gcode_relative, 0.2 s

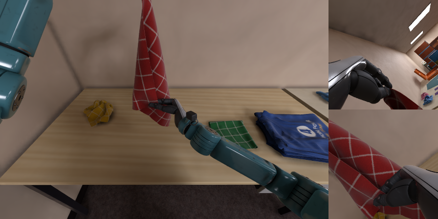R 540 41 1054, 26 97 0, 97 -26 0, 0, tips 17 40 126, 23 51 126, 8 50 126. L 600 50 1376, 17 -80 -57, -12 56 -82, 0, tips 14 -43 123, 23 -50 124, 4 -51 124. Base. Head 0 40. Camera 165 0 1343, 77 0 -64, 0 -100 0

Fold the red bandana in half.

T1 G91 G1 X4.1 Y-5.0 Z0.6 A-1.5 B-0.5 C-0.5 S0.0
T2 G91 G1 X3.3 Y3.0 Z-1.1 A0.0 B0.0 C1.0 S0.3
